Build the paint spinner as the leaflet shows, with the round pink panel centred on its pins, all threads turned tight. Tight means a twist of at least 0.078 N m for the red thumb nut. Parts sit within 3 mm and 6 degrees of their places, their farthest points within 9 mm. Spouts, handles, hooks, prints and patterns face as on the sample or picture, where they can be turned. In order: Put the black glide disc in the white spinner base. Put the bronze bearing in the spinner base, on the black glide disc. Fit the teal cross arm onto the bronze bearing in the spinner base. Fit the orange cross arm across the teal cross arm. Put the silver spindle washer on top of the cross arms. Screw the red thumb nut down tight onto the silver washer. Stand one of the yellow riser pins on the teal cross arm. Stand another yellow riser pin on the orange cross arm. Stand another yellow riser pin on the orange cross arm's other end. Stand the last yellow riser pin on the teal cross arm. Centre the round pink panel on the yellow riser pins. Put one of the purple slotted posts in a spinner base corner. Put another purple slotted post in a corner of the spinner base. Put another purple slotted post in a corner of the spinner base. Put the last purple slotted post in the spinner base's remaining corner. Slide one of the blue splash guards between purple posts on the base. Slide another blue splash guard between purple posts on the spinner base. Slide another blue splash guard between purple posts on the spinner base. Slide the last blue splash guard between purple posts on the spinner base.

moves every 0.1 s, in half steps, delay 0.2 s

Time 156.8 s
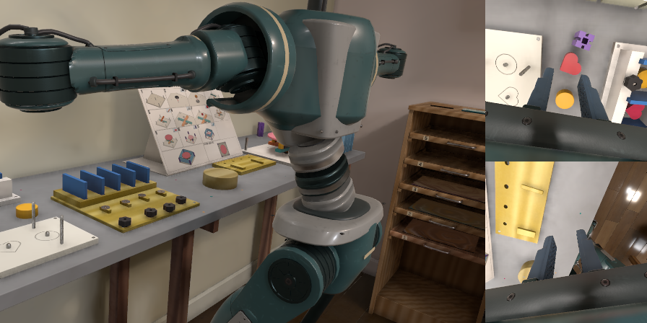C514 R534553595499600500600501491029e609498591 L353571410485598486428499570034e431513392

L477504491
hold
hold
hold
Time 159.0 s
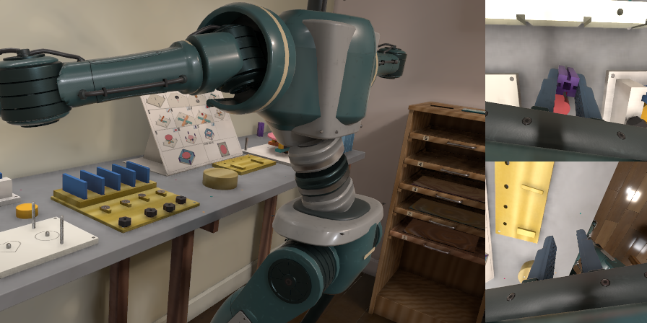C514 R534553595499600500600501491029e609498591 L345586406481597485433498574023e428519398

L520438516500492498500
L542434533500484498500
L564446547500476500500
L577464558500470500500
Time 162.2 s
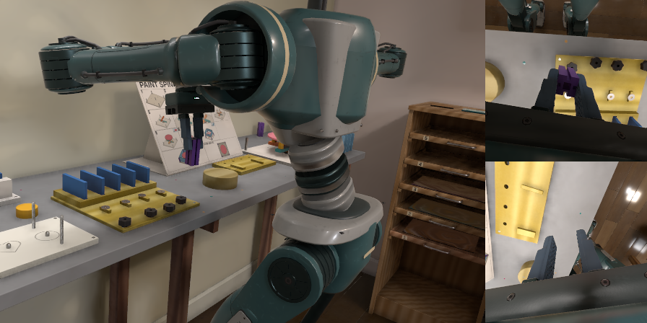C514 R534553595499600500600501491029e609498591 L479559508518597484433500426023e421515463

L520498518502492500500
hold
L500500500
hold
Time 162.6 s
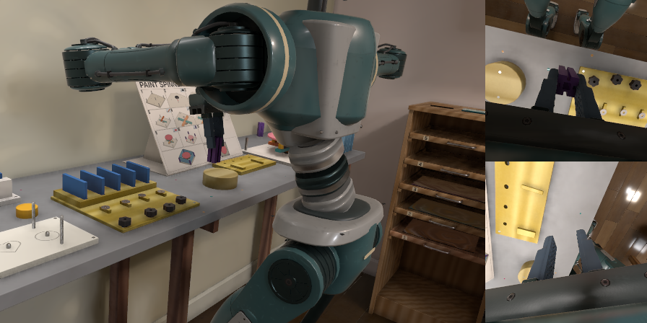C514 R534553595499600500600501491029e609499591 L487559514519597486441500419023e423515469

hold
B500499500
B500496500
B500493500
B500491500
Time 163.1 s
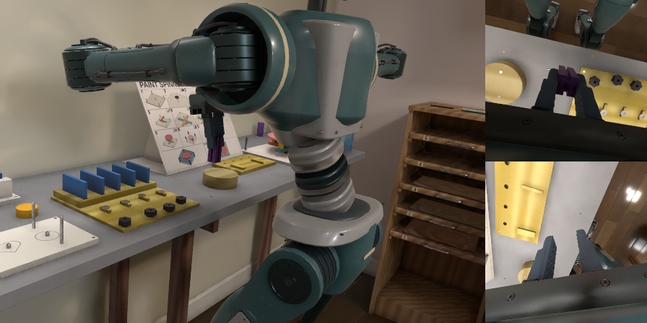C514 R534553595499600500600501491029e609499591 L487559515520597486441500419023e423515469

B500489500
B500486500
B500483500
B500480500
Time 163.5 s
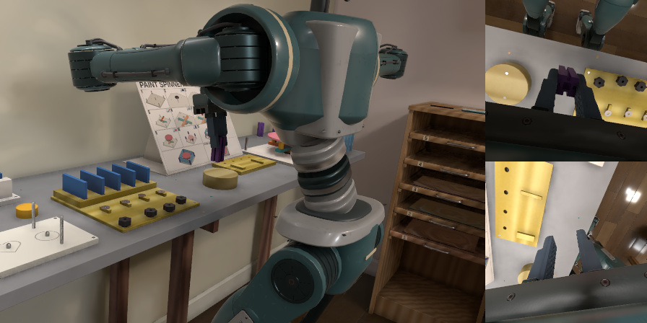C514 R536553599499600500600501491029e612499595 L490559518520597486441500419023e426515473

B500478500
B500476500
B500474499
B500472499
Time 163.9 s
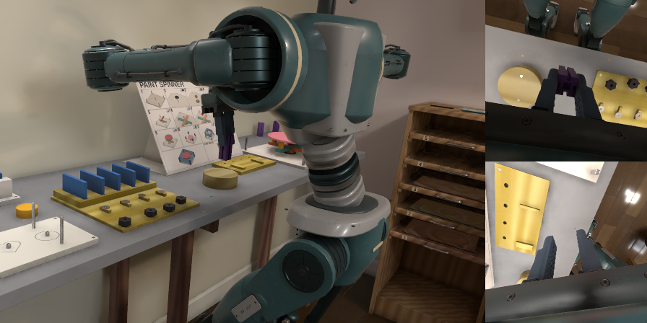C514 R542553606499600500600501491029e618499603 L495559525520597486441500419023e432515481

B500471500
B500469500
B500467500
B500465500
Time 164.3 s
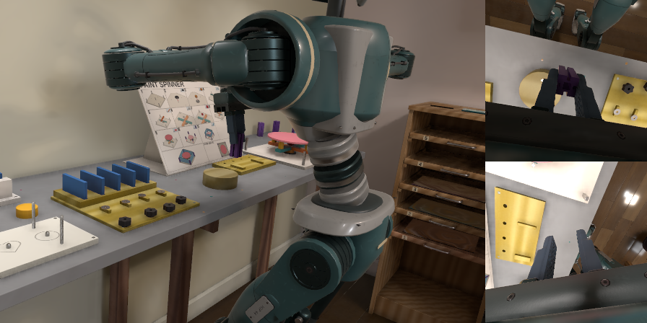C514 R549553616499600500600501490029e626499613 L502559536520597486441500419023e439515492

B500464500
B500463499
B501463499
B501462500
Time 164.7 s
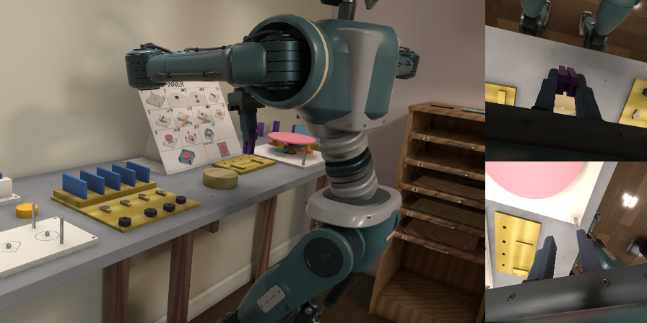C514 R558553629499600500600501490029e635499626 L511559548520597486441500419023e449515505

B500461500
B500461500
B500460500
B500460500
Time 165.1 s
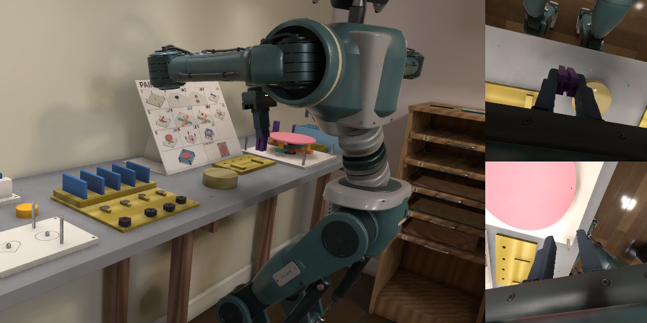C514 R568553643499600500600501490029e645499640 L521559562520597486441500420023e458515519

B500461499
B500461499
B500462500
B500462500
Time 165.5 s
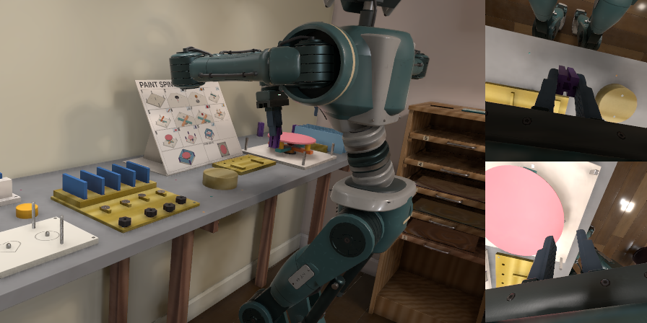C514 R579553657499600500599501490029e655499654 L532559576520597486441500420023e469515533

B500463500
B500464500
B500466500
B500467499
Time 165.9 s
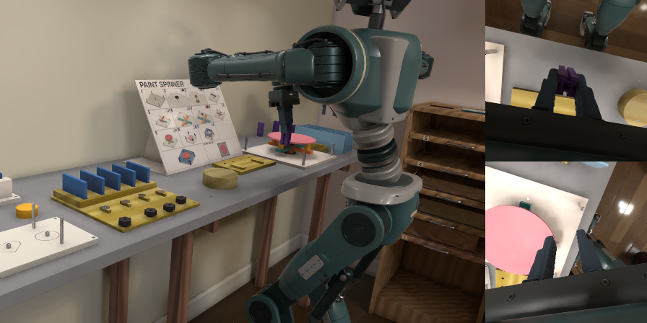C514 R588554671499600499600501490029e665499667 L541559590520597486441500420023e478515546

B500468499
B500470500
B500472500
B500474500
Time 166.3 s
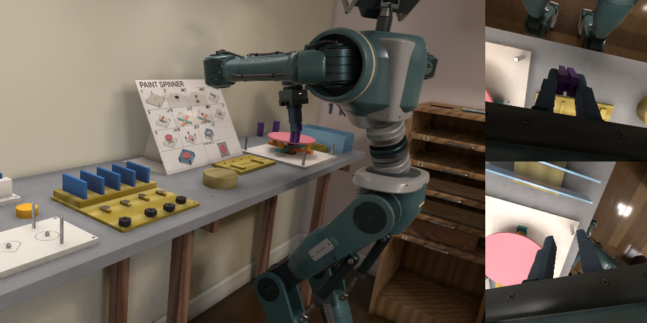C514 R597553682499600499599501490029e673499678 L550559602519597486440500420023e486515558

B500476500
B500478500
B500480500
B500483500
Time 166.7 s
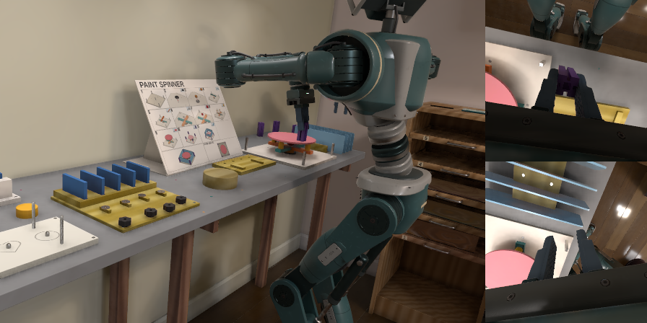C514 R604554691499600499599501490029e680499687 L556559611519597486440500420023e493515566

B500486500
B500488500
B500490500
B500493500
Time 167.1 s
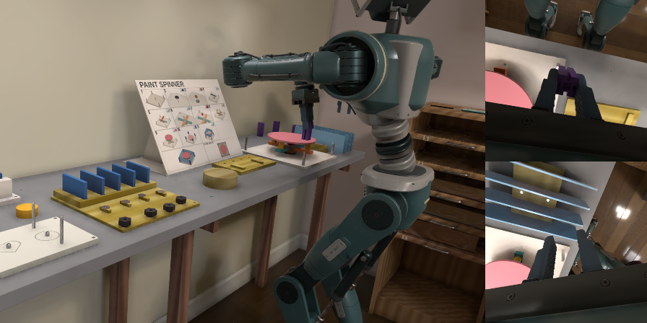C514 R608553697499600499599501490029e683499692 L561559616519597486440500420023e497515572

B500496500
hold
hold
hold
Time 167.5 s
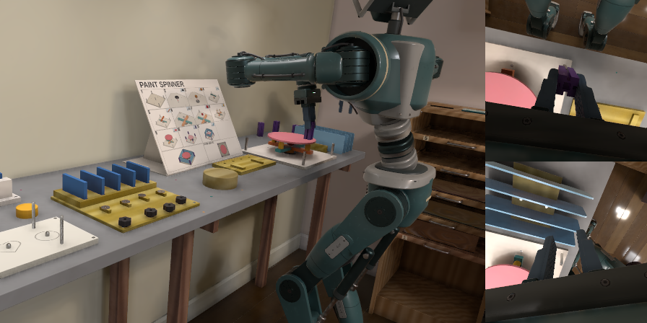C514 R609553699499600499599501490029e685499694 L562559619520597486440500420023e498515574

L496520498
L494538499
L494546499500498500500
L498544498
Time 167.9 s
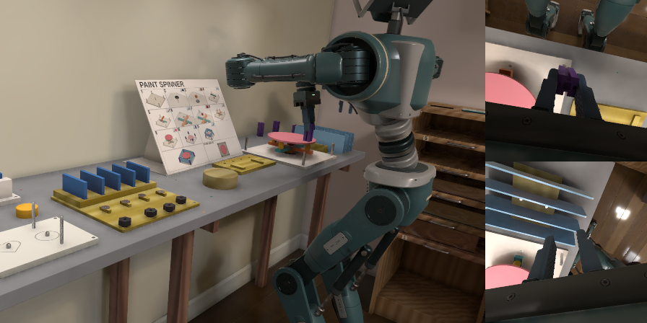C514 R609553699499600500599501490029e685499694 L561563618520597486440500420023e498518572

L500526500
L500508500
hold
hold
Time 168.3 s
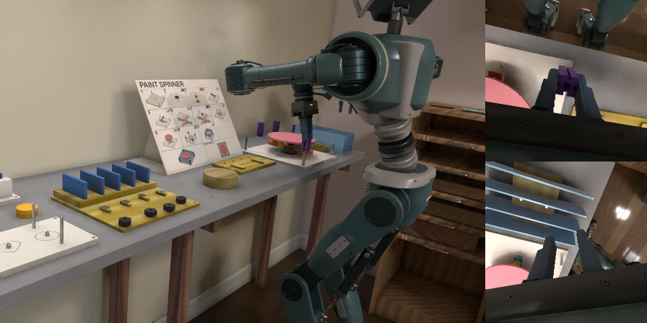C514 R609553699499600500599501490029e685499694 L561569618520597486441500419023e498521571

hold
hold
hold
L500500502
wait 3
L502504500
L502510500
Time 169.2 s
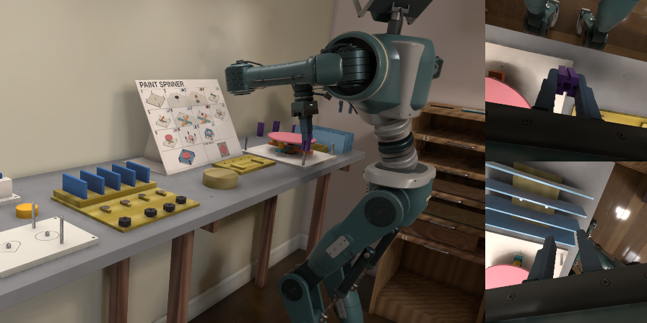C514 R609553699499600500599501490029e685499694 L561569618520597486441500419023e498521571

L500514498
L500516498
L502528500
L502538502
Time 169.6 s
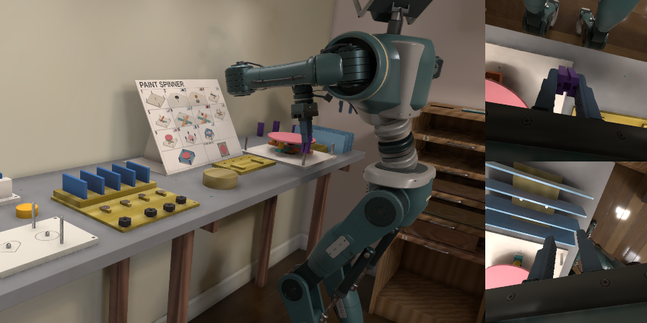C514 R609553699499600500599501490029e685499694 L561572618519597486441500419023e498522571

L502544502
L502546500
L500540500
L500534500
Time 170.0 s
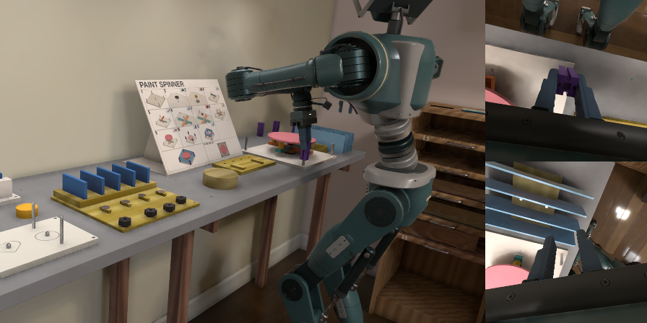C514 R609553699499600500599501490029e685499694 L561579618519597486441500419023e499526570

L502528500
L502528500500500500500
hold
hold
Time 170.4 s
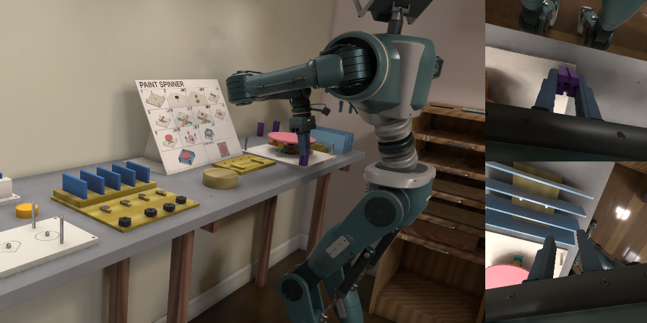C514 R609553699499600500599501490029e685498694 L561582618520597486441500419023e500528570

R491504507502494500505 L502514500500500500511
R480506514506486499500 L502504500
R466508522508478499500 L502498502
R457508525512472501500 L500490500
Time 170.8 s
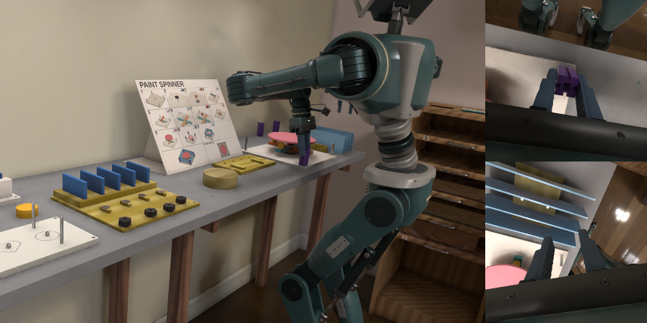C514 R607554701499600502600501495034e683500696 L561583618520597485441500419033e500528570

R451512528514468500500 L500480500
R451512530512466503500 L498464498
R451512530512466503500 L488442487502500502500
R451512530515466504500 L475430471502500504500
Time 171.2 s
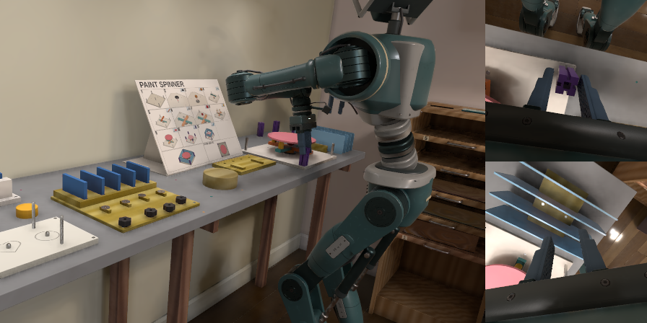C514 R597557707497599510598501519034e674505702 L561578618520597486441500419034e499526570

R449514530513466505500 L458436450502500504500e469454443
R449514530513466505500 L446452436503500506500
R447512528513466507500 L441466428503500506500
R449512528513468507500 L439474424503500506500
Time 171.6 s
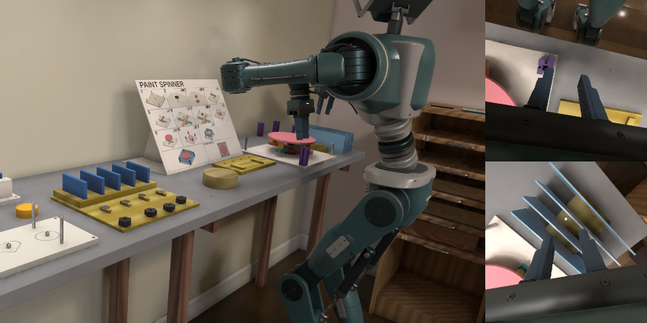C514 R586559713491598519590500543034e666509705 L553565608517598488441500419034e493517559

R449512528511468509500 L437476423505500506500
R447510528511466509500 L437478423503500506500
R447510526511466509500 L437482425503500506500
R449512526509468511500 L437484425503500506500
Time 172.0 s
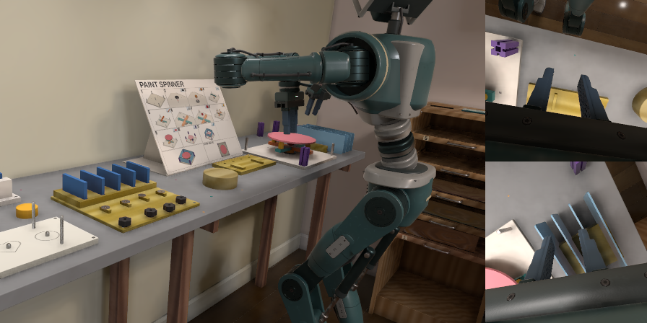C514 R575562720480595524576500565034e661513707 L539560592513599492441501419034e491512533

R449512526509468511500 L435486423503500508500
R449512526509466511500 L435486425503500508500
R447512526507466511500 L435488423503500506500
R449510526507468511500e480506504 L435490423505500506500
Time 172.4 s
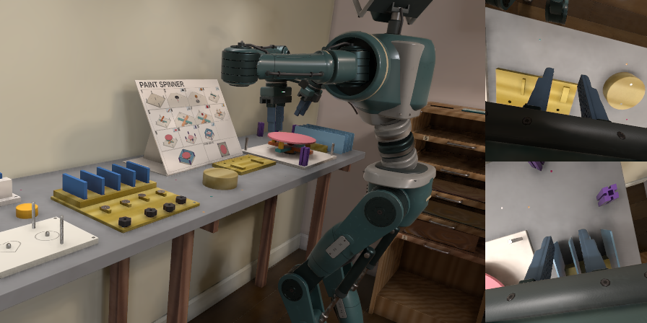C514 R563565725467591523557500582034e657516708 L525556575508600495441500419034e499508506

R449510526508468513500 L435490423505500506500
R446510524506466513500 L433490425503500508500
R448512522504466514500 L433492425503500508500
R448510522504466514500 L438494429503500506500
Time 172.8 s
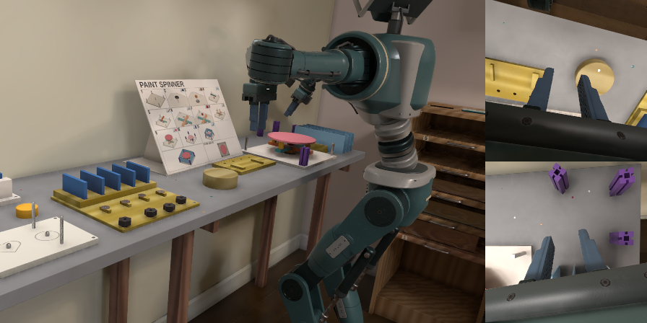C514 R552567731453587518535500594034e651518709 L510554558504600499441501419034e516503484

R448510522504466514500 L451496443503500506500
R448510522504466514500 L466498464
R448512522504468514500 L482498482
R448512522502468514500
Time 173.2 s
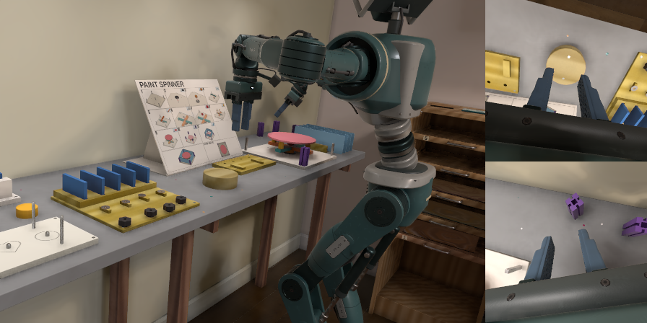C514 R540569736442581506510500599034e644522709 L499553546500600501441501419034e527501476

R450510522499466512500
R454510521499468512500
R464508516501474510500
R475506511501482508500
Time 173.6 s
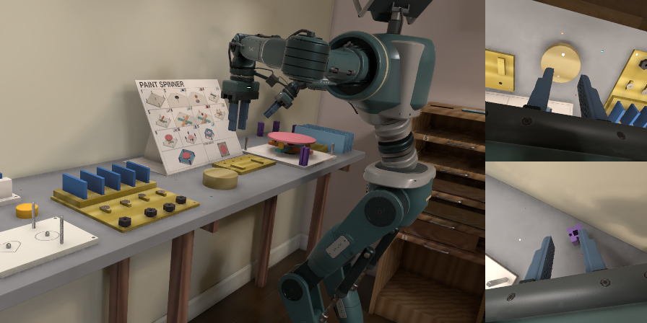C514 R529571741435575491486499599034e630527708 L498553545500600501441500419034e528501475

R489502505
hold
hold
R500500500
